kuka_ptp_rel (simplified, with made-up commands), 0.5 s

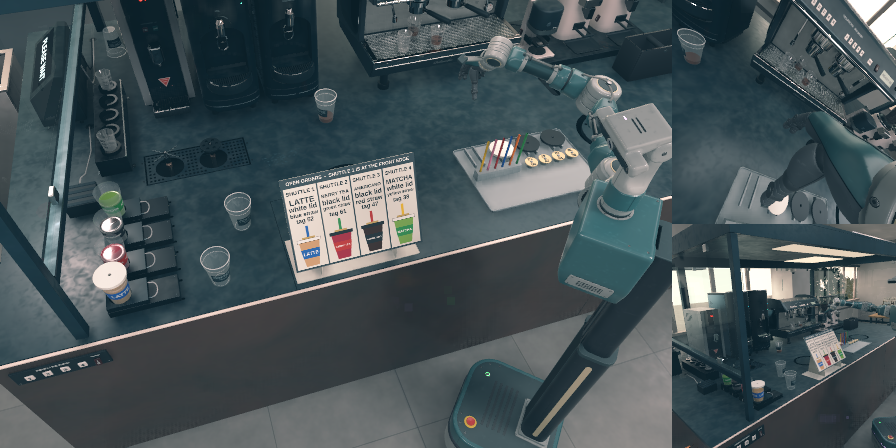R joints 99 77 -87 83 60 -81 58, 550 -554 333, 1 1 -100, 62 -79 0, 96, tips 15 -12 123, 24 105 124, 6 106 125, -10 40 66, -21 39 59. Torso joints 848. Base. Camera 235 1015 1438, 30 -57 -77, -89 -46 0

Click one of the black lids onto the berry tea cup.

PTP_REL {A1 -0.01, A2 -0.05, A3 -0.01, A4 -0.05, A5 0.00, A6 0.01, A7 0.00}
SET_base({forward -86.3, left -62.7, turn_left -3.79})
